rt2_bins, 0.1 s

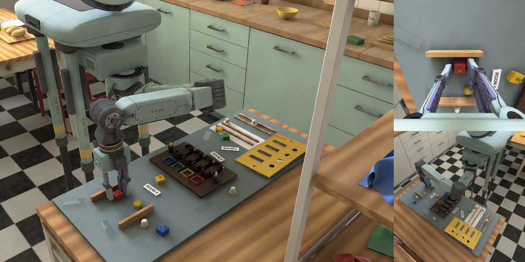R 554 -265 42, 0 1 -100, 0 100 1, 32. Base. Camera 1330 -679 770, -62 58 -53, 67 74 1

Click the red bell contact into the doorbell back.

0 128 128 128 128 128 128 186 128 128 128
